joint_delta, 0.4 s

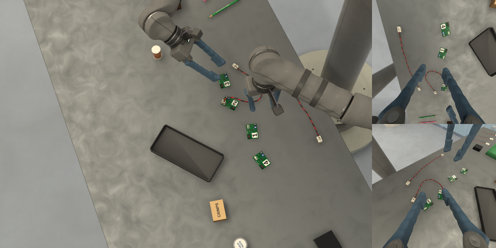R joints 76 25 -75 59 -92 110 -138, 576 -55 125, -40 64 -65, 74 64 18, 44. L joints 89 32 -83 96 -130 119 -90, 537 126 149, -1 0 -100, 91 -41 -1, 46. Camera 978 609 1686, -13 -34 -93, -83 56 -9

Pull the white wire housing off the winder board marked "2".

R386454582356599434564500 L441450516397447475704500
